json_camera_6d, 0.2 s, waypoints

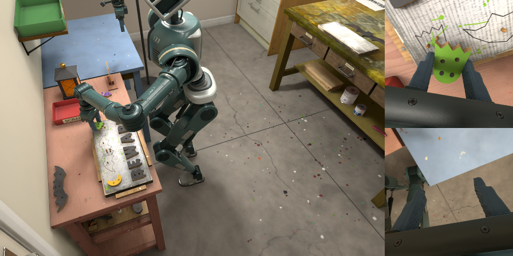R -411 -600 1605, -1 67 74, -19 -73 65, 70. L -455 -15 1297, 1 67 74, -21 73 -65, 40. Base. Camera 1027, 1 -67 -74
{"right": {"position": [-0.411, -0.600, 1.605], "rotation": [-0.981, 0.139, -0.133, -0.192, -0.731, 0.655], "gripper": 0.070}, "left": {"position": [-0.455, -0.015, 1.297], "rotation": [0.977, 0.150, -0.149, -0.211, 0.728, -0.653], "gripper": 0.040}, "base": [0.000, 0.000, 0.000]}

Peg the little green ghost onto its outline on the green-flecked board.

{"right": {"position": [-0.411, -0.599, 1.605], "rotation": [-0.981, 0.139, -0.133, -0.192, -0.731, 0.655], "gripper": 0.070}, "left": {"position": [-0.450, -0.022, 1.304], "rotation": [0.995, -0.083, 0.059, 0.101, 0.737, -0.668], "gripper": 0.030}, "base": [0.000, 0.000, 0.000]}
